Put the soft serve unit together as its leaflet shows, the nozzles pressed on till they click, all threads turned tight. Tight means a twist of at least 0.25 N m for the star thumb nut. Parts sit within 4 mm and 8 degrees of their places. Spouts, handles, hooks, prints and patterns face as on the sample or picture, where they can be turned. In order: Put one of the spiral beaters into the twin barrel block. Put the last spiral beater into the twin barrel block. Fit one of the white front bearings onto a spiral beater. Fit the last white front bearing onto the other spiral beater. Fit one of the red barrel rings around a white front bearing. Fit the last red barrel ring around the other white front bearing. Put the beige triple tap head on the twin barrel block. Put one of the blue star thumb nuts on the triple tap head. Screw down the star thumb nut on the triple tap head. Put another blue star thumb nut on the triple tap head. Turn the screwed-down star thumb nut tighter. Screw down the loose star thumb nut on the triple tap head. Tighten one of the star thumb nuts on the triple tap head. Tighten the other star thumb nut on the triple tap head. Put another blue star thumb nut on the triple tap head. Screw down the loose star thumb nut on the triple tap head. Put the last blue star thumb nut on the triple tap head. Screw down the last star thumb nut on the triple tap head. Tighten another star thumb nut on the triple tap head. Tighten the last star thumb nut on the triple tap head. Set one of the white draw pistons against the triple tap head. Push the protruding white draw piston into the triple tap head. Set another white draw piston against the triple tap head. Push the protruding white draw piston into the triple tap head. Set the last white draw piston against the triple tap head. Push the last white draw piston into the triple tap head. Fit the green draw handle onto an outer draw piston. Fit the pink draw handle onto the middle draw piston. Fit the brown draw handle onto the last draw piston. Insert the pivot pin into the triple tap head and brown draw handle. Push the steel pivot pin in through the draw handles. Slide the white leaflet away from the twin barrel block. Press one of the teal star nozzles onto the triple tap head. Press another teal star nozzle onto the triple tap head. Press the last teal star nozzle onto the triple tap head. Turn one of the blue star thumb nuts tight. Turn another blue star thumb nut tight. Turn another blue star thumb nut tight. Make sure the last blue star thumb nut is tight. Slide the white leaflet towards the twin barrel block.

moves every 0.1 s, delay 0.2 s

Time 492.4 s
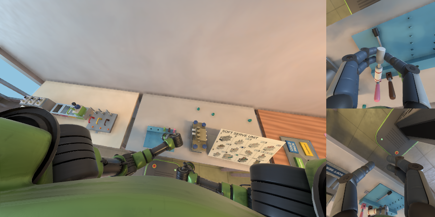C559 R542736256500600500418500443026t500478645i512521647m488521646e601642221 L510736308500600500421500562011t500514643i512486646m488485646e451655257

L537476510501543500500
L540475513501543499500
L543475515501543499500
L546478516501541499500
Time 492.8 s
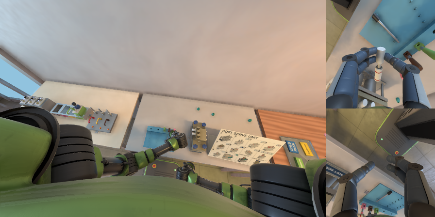C559 R542736256500600500418500443026t500478645i512521647m488521646e601642221 L523728310500600500459500591011t500514643i512486646m488485646e453655258

L547484515501538499500t500472485i500526487m500526487
L539492511501529500500
L529498505500519500500
L517502501500510500500
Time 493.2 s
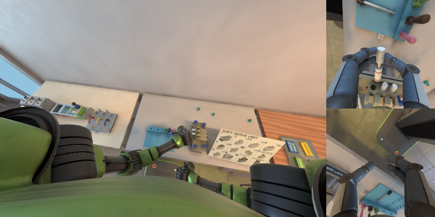C559 R542736256500600500418500443026t500478645i512521647m488521646e601642221 L538722315500600500503500600011t500514643i512486646m488485646e458654261

L509502499500505499500
L503501499
hold
hold
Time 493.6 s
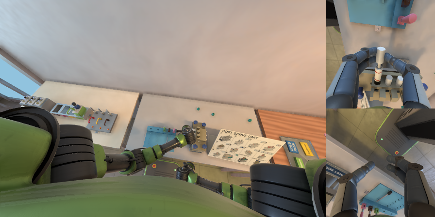C559 R542736256500600500418500443026t500478645i512521647m488521646e600642221 L544723316500600500515500599011t500514643i512486646m488485646e463653263

hold
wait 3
L502499499
L506499499
L509499498
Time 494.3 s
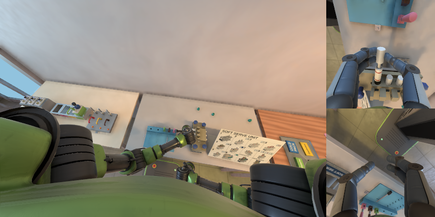C559 R542736256500600500418500443026t500478645i512521647m488521646e601642221 L544723316501600500516500599011t500514643i512486646m488485646e463653263

L510499498t500473486
L511500497
L512499497
L514499497
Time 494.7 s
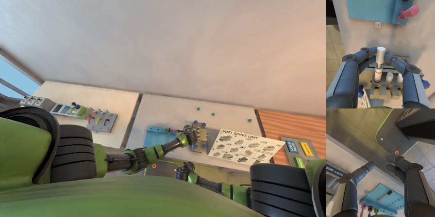C559 R542736256500600500418500443026t500478645i512521647m488521646e601642221 L547723315501600500516500599011t500514644i512486646m488486646e465653263

L519498497
L521498496
L522498496
L518498497
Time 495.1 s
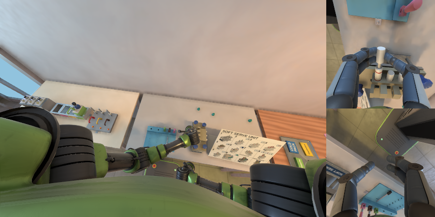C560 R543735256501600500418501443026t500478645i512521647m488521646e602642221 L551723315500600500515500599012t500514644i512486646m488486646e470652264

hold
hold
hold
hold
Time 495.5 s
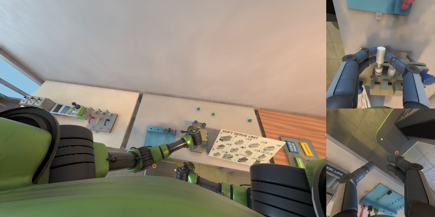C559 R542736256500600500418501443026t500478645i512521647m488521646e601642221 L554723314500600500516500599011t500514644i512486646m488486646e473651265

L502498499i500527486m500526486
L500498499t500479490i500521490m500520490
L499499500t500493497i500507497m500507497
Lt500501500i500499500m500499500
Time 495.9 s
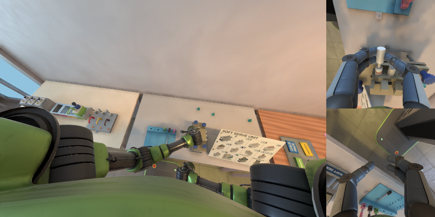C559 R543736256500600500418501443026t500478645i512521647m488521646e601642221 L554723314500600500516500599012t500514644i512486646m488486646e473651265

Lt500502500i500498500m500498500
Lt500503500i500497500m500497500
Lt500504500i500496500m500496500
Lt500507501i500494500m500494500
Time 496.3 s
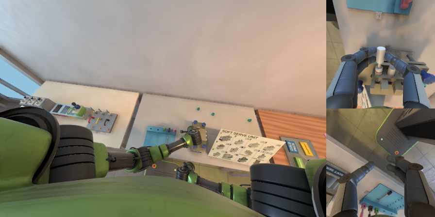C559 R542736256500600500418500443026t500478645i512521647m488521646e601642221 L553723314500600500516500599016t500517644i512484646m488483646e471651265

L499499499t500505501
hold
hold
L497499499
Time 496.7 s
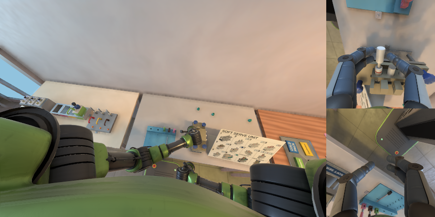C559 R542736256500600500418500443026t500478645i512521647m488521646e601642221 L554723314501600500516500599028t500523645i512478646m488478646e471651265

L492499501t500501500
L485498502
L478498503
L474498502500502500500
L477499498500505500500
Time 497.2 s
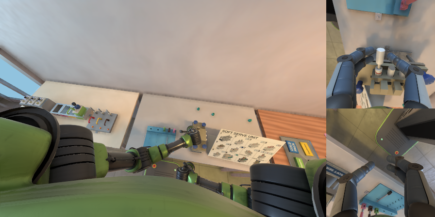C559 R542736256500600500418500443026t500478645i512521647m488521646e600642221 L552722315501600500516500599029t500524645i512477646m488477646e470652265

L483499494500510500500
L488499489500516500500
L491500486501519501500
L493500487501518500500
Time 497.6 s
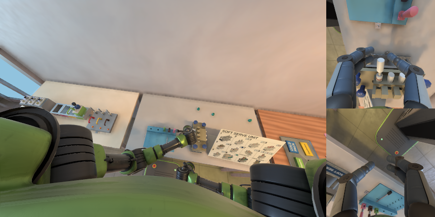C559 R542736256500600500418500443026t500478645i512521647m488521646e601642221 L545722315501600500520500598030t500524645i512477646m488477646e463653262

L495500489500514500500
L496500493500509500500
hold
hold
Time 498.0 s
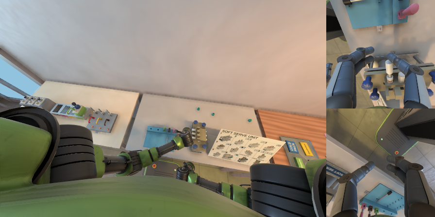C559 R542736256500600500418500443026t500478645i512521647m488521646e601642221 L543722311500600500538500592030t500524645i512477646m488477646e458654260

hold
hold
L500500499
L502499499
L505499499
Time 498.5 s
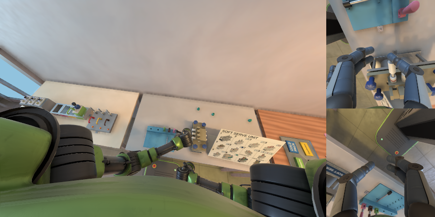C559 R542736256500600500418500443026t500478645i512521647m488521646e601642221 L542722310500600500542500591030t500524645i512477646m488477646e457654259

L506499499
L507499498
L507499498
L508499498t500500501
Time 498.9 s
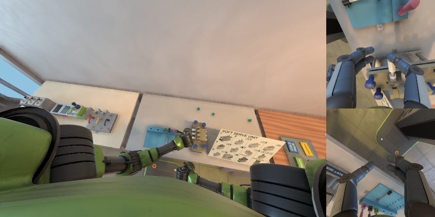C559 R542736256500600500418500443026t500478645i512521647m488521646e601642221 L544722310500600500542500591030t500524645i512477646m488477646e458654260

L509499498t500501501
L511499497
L512499497t500503501
L514499497t500504501
